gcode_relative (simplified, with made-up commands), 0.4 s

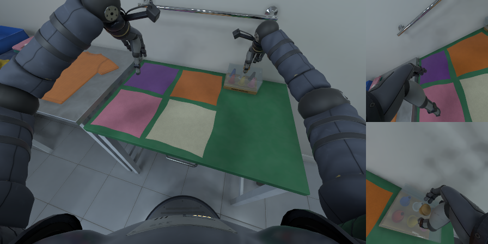R 758 -338 870, -1 0 -100, 90 -44 -1, 48, tips 15 15 124, 24 78 125, 7 78 125, -10 40 65, -22 40 59. L 600 146 995, 0 0 -100, -100 0 0, 96, tips 15 12 123, 21 -106 124, 4 -106 125, -13 -107 122, -28 -104 102. Base. Head -1 54. Camera 124 -1 1269, 59 -1 -81, -2 -100 0

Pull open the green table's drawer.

T1 G91 G1 X-0.9 Y0.5 Z20.6
T1 M100 (little) 0.9 -1.0 0.8
